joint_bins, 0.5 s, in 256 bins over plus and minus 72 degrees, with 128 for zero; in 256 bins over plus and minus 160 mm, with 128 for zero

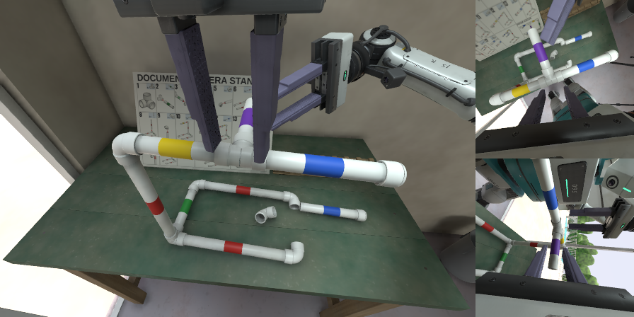R joints 86 53 -76 82 -19 86 -161, 427 -121 369, -36 90 -24, 4 27 96, 40. L joints 151 9 -105 92 -31 83 42, 311 -40 404, 3 -9 -100, -52 -85 6, 48. Torso joints 383. Base. Head -10 44. Camera 151 -14 536, 71 -12 -69, -17 -98 0

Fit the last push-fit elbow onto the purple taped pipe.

127 135 120 129 117 134 142 91 120 142 138 137 120 121 101 0 128 128 128 128 128 128
